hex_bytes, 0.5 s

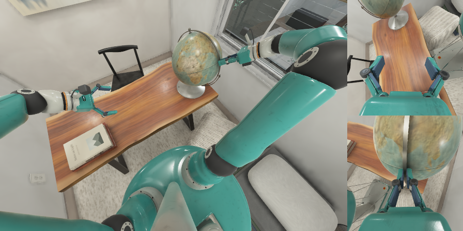R 250 414 515, -67 65 36, 54 11 83, 6. L -264 424 283, 63 63 45, 28 36 -89, 96. Camera 1497, 0 90 44, 100 0 0

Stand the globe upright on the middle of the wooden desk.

83B6D18277207FA8C4FFF8516ACA28813895844000
